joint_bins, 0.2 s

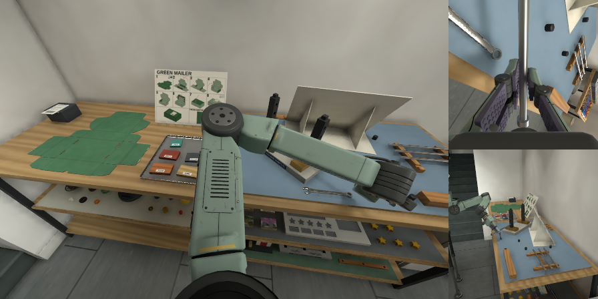R joints -9 105 91 123 124 68 15, 596 -444 107, 51 -50 -70, 43 -56 71, 10. Torso joints 601. Base. Camera 240 3 558, 75 3 -66, 3 -100 0

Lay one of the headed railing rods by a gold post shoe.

122 127 128 128 128 124 132 0 128 128 128 128
